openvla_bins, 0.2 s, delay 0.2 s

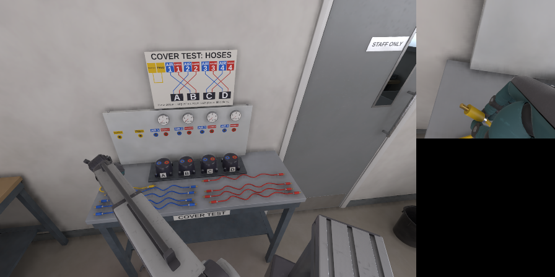R -536 218 1037, -34 79 52, 31 -43 85, 8, tips 24 43 119, 21 59 122, 4 74 123, -13 75 119, -28 76 107. Base. Head -64 35. Camera 1696, 0 -82 -58

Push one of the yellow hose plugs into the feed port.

131 133 132 132 134 113 0 128 128 128 128 128 128 128 128 128 128 128 128 128 128 128 128 128 128 128 128
